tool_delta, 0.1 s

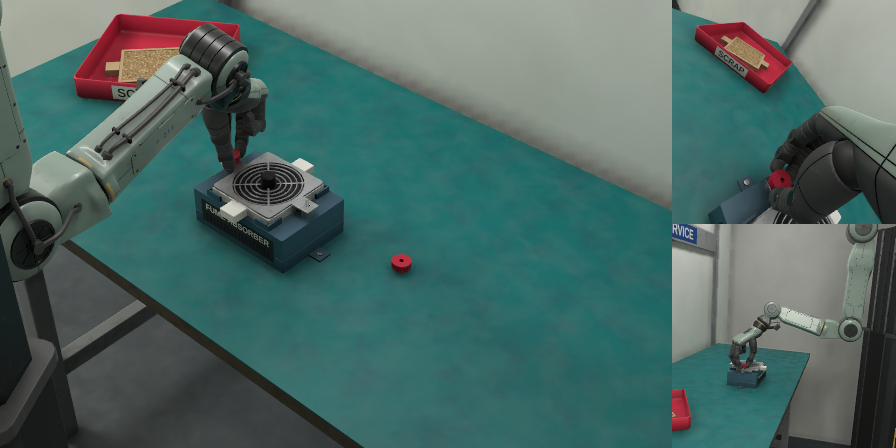R -149 895 1263, 0 100 -1, 15 1 99, 16, tips 17 39 148, 32 74 150, 9 75 149, -13 49 72. Base. Camera 992, 1 63 78, 100 -1 0

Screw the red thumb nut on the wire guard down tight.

R500501499500500500485t507537484i496481492m499483492r500500498 B500500500
